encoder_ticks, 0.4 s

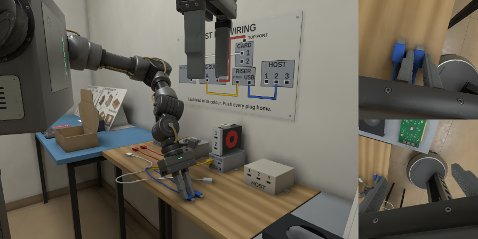R joints 147 46 -123 133 -73 35 -149, 380 -310 379, 0 0 -100, -64 -77 0, 110. L joints 78 18 -119 109 -31 -29 -81, 445 10 16, 20 -45 -87, -91 -41 0, 17. Torso joints 754. Camera 243 -630 375, 27 94 -19, 96 -27 -2
3723,2566,654,3559,1220,2447,356,110,2940,2252,696,3284,1700,1720,1129,17,754

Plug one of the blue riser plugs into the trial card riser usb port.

3724,2566,655,3558,1220,2449,355,110,3011,2253,710,3347,1637,1712,1258,0,753
